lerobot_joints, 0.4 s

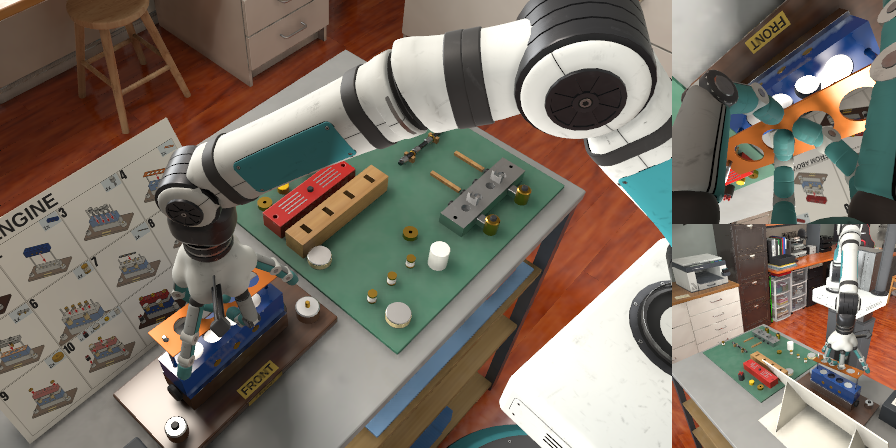R joints -41 36 91 0 54 34, 499 386 166, -2 -1 -100, 99 12 -2, 14, tips 0 -14 132, 99 -32 140, 9 12 133, -9 12 133, -96 -31 142. Torso joints 757. Base. Camera 43 588 951, 47 -41 -78, -65 -76 1
{"j1.pos": -41.1, "j2.pos": 35.8, "j3.pos": 90.7, "j4.pos": 0.4, "j5.pos": 54.4, "j6.pos": 33.9, "grip.pos": 9, "thumb_x.pos": 0.0, "thumb_y.pos": -14.4, "thumb_z.pos": 132.4, "index_x.pos": 99.0, "index_y.pos": -31.9, "index_z.pos": 140.4, "middle_x.pos": 9.3, "middle_y.pos": 11.7, "middle_z.pos": 132.6, "ring_x.pos": -9.0, "ring_y.pos": 12.2, "ring_z.pos": 133.2, "little_x.pos": -96.3, "little_y.pos": -31.2, "little_z.pos": 141.8, "t1.pos": 757.3, "forward.pos": 0.0, "left.pos": 0.0, "turn_left.pos": 0.0}

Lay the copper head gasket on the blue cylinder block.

{"j1.pos": -41.1, "j2.pos": 39.3, "j3.pos": 91.3, "j4.pos": 0.4, "j5.pos": 50.2, "j6.pos": 33.9, "grip.pos": 0, "thumb_x.pos": 0.0, "thumb_y.pos": -11.9, "thumb_z.pos": 130.5, "index_x.pos": 99.5, "index_y.pos": -32.3, "index_z.pos": 139.4, "middle_x.pos": 7.1, "middle_y.pos": 7.9, "middle_z.pos": 130.0, "ring_x.pos": -6.5, "ring_y.pos": 9.4, "ring_z.pos": 130.8, "little_x.pos": -96.2, "little_y.pos": -31.1, "little_z.pos": 141.9, "t1.pos": 757.3, "forward.pos": 0.0, "left.pos": 0.0, "turn_left.pos": 0.0}
